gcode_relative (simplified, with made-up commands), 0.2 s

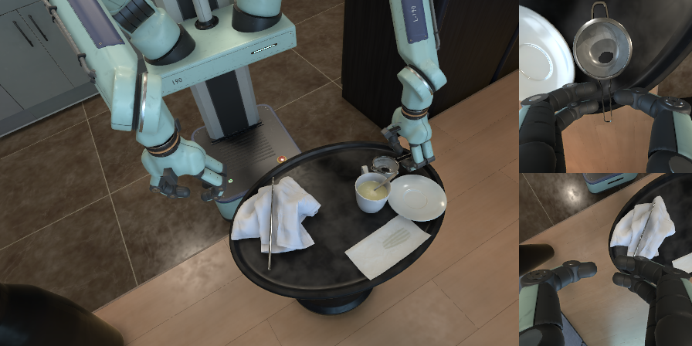R 696 -226 925, -8 3 -100, 36 93 0, 25, tips 0 -25 159, 15 23 160, -15 23 160. L 689 344 701, 2 4 -100, -100 -3 -2, 24, tips 0 24 158, 15 -22 160, -15 -23 160. Camera 1149 -163 1486, -61 11 -78, 37 92 -16

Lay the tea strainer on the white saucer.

T1 G91 G1 X0.0 Y-0.1 Z0.0 A0.0 B0.0 C0.0 S24.5
T2 G91 G1 X0.1 Y0.3 Z-8.3 A0.2 B0.0 C-0.1 S23.9
